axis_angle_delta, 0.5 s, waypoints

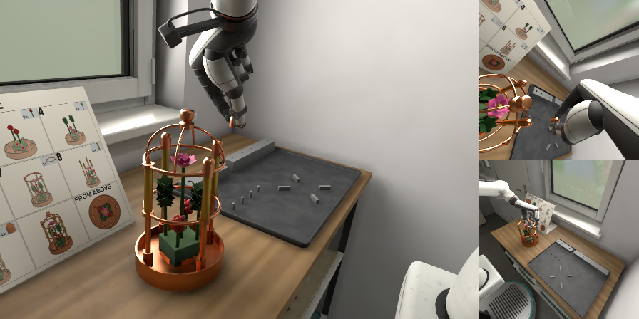R 537 -49 258, -22 -41 -88, 89 -46 0, 1, tips 21 52 176, 22 85 178, 9 64 90, -14 60 80, -31 60 72. Base. Camera 228 486 412, 44 -82 -36, -86 -50 11

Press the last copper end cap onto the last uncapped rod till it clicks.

position: 2.3 12.7 6.0; rotation: -0.04 -0.04 1.00 18.0; gripper: 0.0; thumb: 0.1 1.5 -0.4; index: 0.2 -1.4 -0.5; middle: 0.0 0.0 0.0; ring: 0.0 0.0 0.0; little: 0.1 0.0 0.0
base: 0.0 0.0 0.0
